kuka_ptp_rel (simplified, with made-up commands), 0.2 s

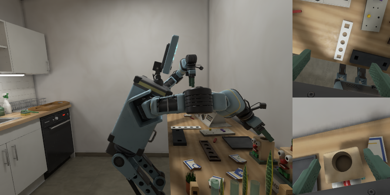R joints 140 52 -116 104 65 -55 63, 639 -291 128, 64 -1 -77, 0 -100 1, 82. L joints 150 44 -76 108 126 -115 75, 378 210 354, 0 0 -100, 0 -100 0, 110. Torso joints 393. Base. Camera 159 -1088 451, -12 98 -14, 99 11 -5

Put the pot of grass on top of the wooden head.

R: PTP_REL {A1 3.54, A2 4.09, A3 1.27, A4 3.18, A5 5.61, A6 -4.02, A7 -5.95}
R: GRIP(63.9)
